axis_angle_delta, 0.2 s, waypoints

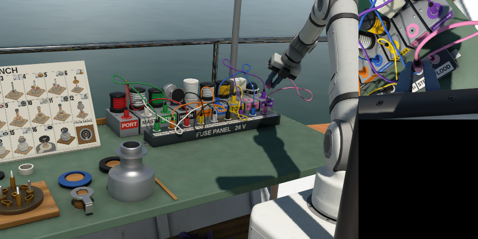R 710 -313 1018, 59 7 -80, -43 -82 -39, 16. Camera -517 771 1429, 82 -46 -34, -48 -88 3

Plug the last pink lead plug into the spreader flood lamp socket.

position: 8.3 -0.5 -1.9; rotation: -0.80 -0.23 0.56 29.8; gripper: 0.0
